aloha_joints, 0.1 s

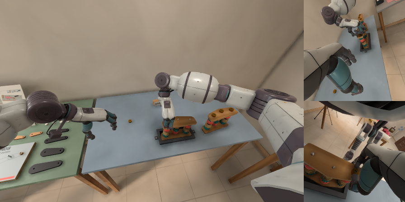R joints 71 48 -72 102 103 -104 -114, 515 -220 941, 1 1 -100, -98 21 0, 10, tips 24 36 133, 26 79 135, 9 54 93. L joints 86 63 -86 128 81 -49 -6, 500 119 1028, -1 0 -100, -34 94 0, 79, tips 22 -8 153, 34 -107 155, 9 -108 155. Torso joints 545. Camera 140 -21 1527, 69 -19 -70, -27 -96 0
[1.495, 1.095, -1.500, 2.234, 1.416, -0.861, -0.103, 0.66, 0.022, -0.008, 0.153, 0.034, -0.107, 0.155, 0.009, -0.108, 0.155, 1.246, 0.842, -1.259, 1.776, 1.792, -1.816, -1.990, 0.08, 0.024, 0.036, 0.133, 0.026, 0.079, 0.135, 0.009, 0.054, 0.093, 0.545]

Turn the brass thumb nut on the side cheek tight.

[1.491, 1.092, -1.503, 2.233, 1.413, -0.859, -0.101, 0.66, 0.022, -0.008, 0.153, 0.034, -0.108, 0.155, 0.009, -0.108, 0.155, 1.245, 0.862, -1.270, 1.770, 1.818, -1.747, -1.889, 0.06, 0.024, 0.040, 0.131, 0.026, 0.074, 0.133, 0.009, 0.054, 0.091, 0.546]
